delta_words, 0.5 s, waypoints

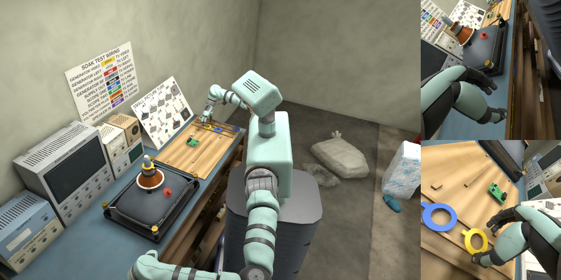R -14 1039 1452, 0 100 0, -59 0 -81, 50, tips 13 8 104, 20 71 105, 6 70 105. L -177 915 444, 1 100 0, 22 0 -97, 36, tips 13 -15 104, 20 -63 106, 6 -64 105. Base. Camera 1868, 0 63 78, 100 0 0

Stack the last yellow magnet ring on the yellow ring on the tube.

R down 24 near 2 tipaway 0 close 1t500500500m500500500 L near 1t500500500i500500500m500500500 B500500500
